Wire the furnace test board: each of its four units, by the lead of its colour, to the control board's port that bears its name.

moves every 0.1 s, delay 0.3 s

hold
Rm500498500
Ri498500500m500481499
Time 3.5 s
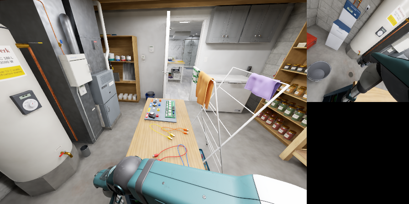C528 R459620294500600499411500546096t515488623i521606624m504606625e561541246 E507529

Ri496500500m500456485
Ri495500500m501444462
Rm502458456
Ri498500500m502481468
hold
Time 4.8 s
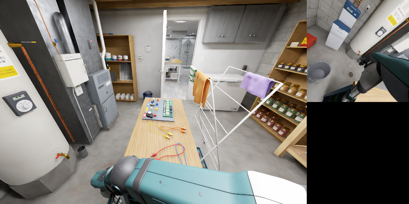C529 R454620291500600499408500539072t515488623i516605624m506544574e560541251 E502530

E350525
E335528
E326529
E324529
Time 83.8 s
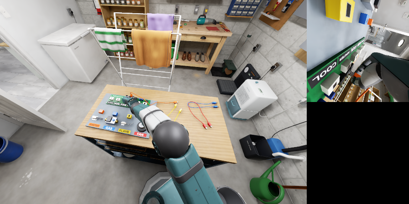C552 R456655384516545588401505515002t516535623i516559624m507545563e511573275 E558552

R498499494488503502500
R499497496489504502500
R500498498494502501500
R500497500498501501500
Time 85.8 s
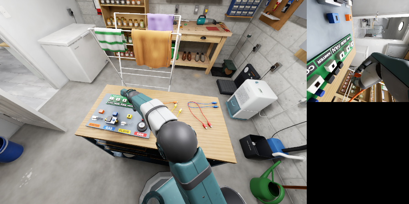C552 R456643384518569570405493532002t516535623i516560624m507545563e514567271 E558552

R506504513485520523500
R506504513486520523500
R506504513487520522500
R506505513486521522500
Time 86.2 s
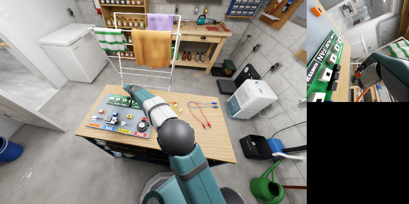C552 R458645389507589545427474564002t517535623i516560625m507545563e515573276 E558552

R507505513486521522500
R507506513487521522500
R507506512488521522500t499504499i501495499
R507505512488522522500
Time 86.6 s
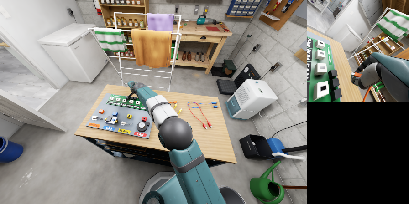C552 R460647394491596528455471585002t517535623i516560625m507545563e516577280 E558552

R508506512488522522500
R508507512488522522500
R507513511488522522500
R507520510489521521500
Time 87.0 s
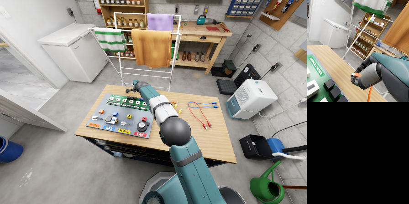C552 R461649398467593517493480598002t516535623i516559625m507545563e517583283 E558552

R506528509491519518500
R505535507494515515500
R504534504496510509500
R502526502498504504500
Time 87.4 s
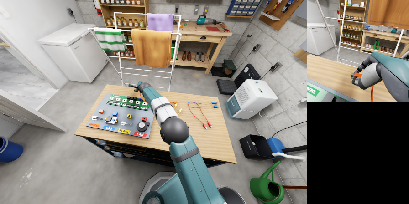C552 R463657403443580516530502595002t516535623i516559625m507545563e518592287 E558552

R501515501500501501500
R500507500
hold
hold
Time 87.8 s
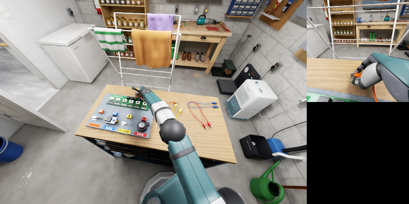C552 R464668405438576518538508592002t516535623i516559625m507545563e518598289 E558552

Rt500503499i500498499
Rt500499500i499500500
Rt500498500i500502500
Rt500496500i500504500
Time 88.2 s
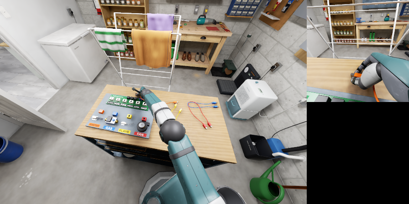C552 R464669405437576519538508592002t516535623i516559625m507545563e518599289 E558552

Rt500494500i500508500m500500502
Rt500493501i499510501m500497504
Rt500495501i499510501m499499509
Ri499508501m499499507
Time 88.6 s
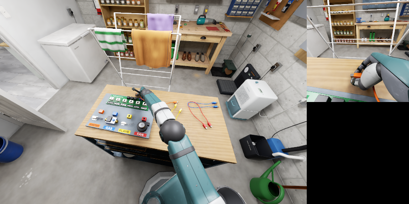C552 R464669405438576519538508592007t515531623i516561624m507545563e518599289 E558552

R502497499i499507501m500501506
R504489499m500501503
R508480500500501500500t500503500i499500500m500501503
R513474501501500499500t500507499i500493499m500500499
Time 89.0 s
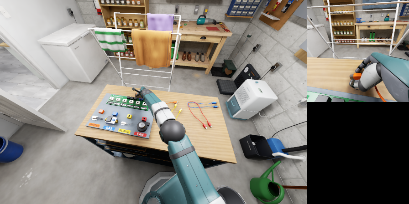C552 R464669405438576519537508592015t515526624i516569625m506543571e518599290 E558552

R517477505502500497500t500501500i500495500m500500501
R519484510502499496500i500498500
R515492509502499496500t500502500i500498500m500500501
R507498504t500499500i500499500m500500501
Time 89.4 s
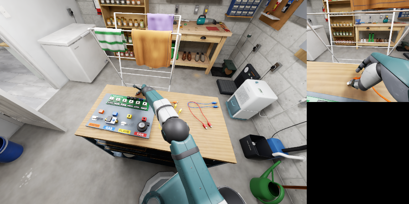C552 R468660405439576520538506592012t515530624i515569625m506543573e520593288 E558552

Rt500503499i500496499m500501500
Rt500498500i500499500m500500501
hold
R499501500501496496500t500500501
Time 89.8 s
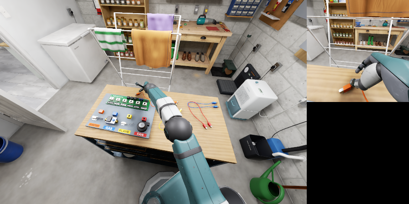C552 R473658408441578521537503593011t515529624i515567625m506543574e522592289 E558552

R495502499503490489500t500505499i500495499m500500498
R491504497504484484500t500501500i500499500m500501500
R489506496505480480500t500504499i500495499m500500498
R488506496506478478500t500497501i500501501m500500501
R488506496506478478500
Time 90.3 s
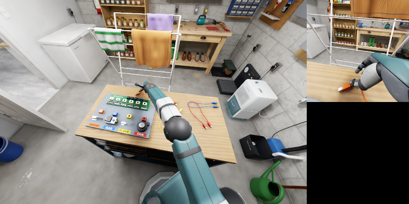C552 R472658408446582519531499595010t515530624i515566625m506543574e522593289 E558552

R490508496506480481500
R491511497505484485500t500499500
R493513498503489490500
R496515499
